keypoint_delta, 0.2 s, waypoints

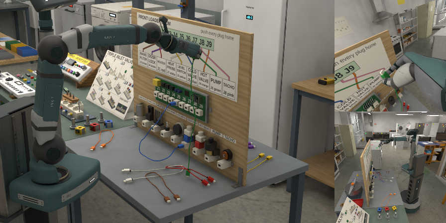R 102 445 1923, 26 56 79, 93 8 -36, 5, tips 16 33 125, 17 60 126, 6 45 63. Base. Camera 995, 0 33 94, 100 1 0

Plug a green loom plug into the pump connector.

R489519486505501498496500501t503519494i502481493m500500500 B500500500
